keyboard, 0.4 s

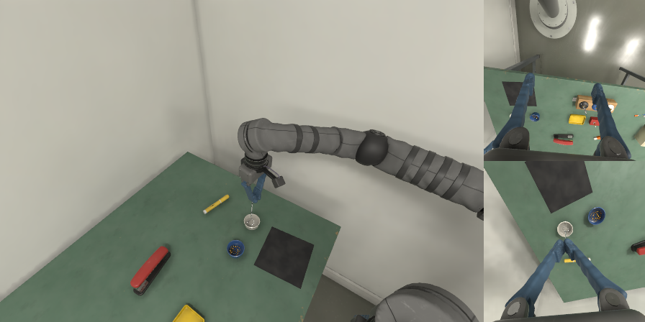R 34 612 467, 0 100 0, -68 0 -73, 0. L 196 558 55, 0 100 0, -57 0 -82, 124. Camera 1635, -1 69 72, 100 1 0

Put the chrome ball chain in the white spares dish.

R> f68 w1
